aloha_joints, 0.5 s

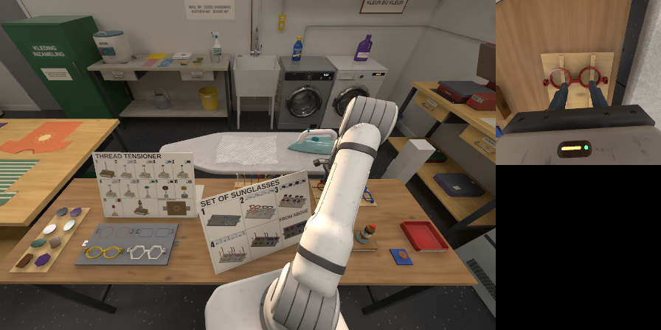R joints 42 49 93 -1 39 59, 493 -389 914, -2 0 -100, 98 -17 -2, 40. Torso joints 601. Base. Head -14 44. Camera 3 130 1636, 69 -17 -70, -24 -97 0
[0.729, 0.857, 1.617, -0.011, 0.683, 1.024, 0.37, 0.601, 0.000, 0.000, 0.000, -0.244, 0.774]

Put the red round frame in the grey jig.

[0.737, 0.857, 1.657, -0.002, 0.631, 1.044, 0.37, 0.601, 0.000, 0.000, 0.000, -0.244, 0.774]
